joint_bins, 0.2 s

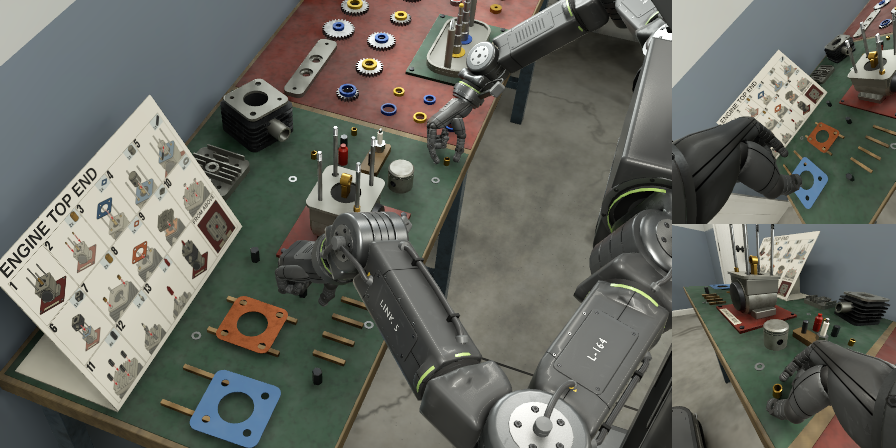R joints 55 71 -96 82 154 -39 -58, 424 -318 815, -28 50 -82, 87 49 0, 16, tips 12 19 104, 13 59 105, 5 37 63, -8 34 55, -18 33 50. L joints 115 81 -111 128 75 -59 35, 457 283 1072, 0 0 -100, -96 27 0, 15, tips 13 -20 104, 12 -59 105, 6 -36 62, -8 -34 56, -18 -33 50. Torso joints 761. Base. Camera 170 928 1954, 25 -64 -73, -93 -37 1

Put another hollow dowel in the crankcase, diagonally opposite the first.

128 128 128 128 128 128 128 26 128 130 128 128 126 128 128 128 128 128 128 128 128 128 128 128 128 128 128 128 128 128 48 128 128 128 128 128 128 128 128 128 128 128 128 128 128 128 128 128 128 128
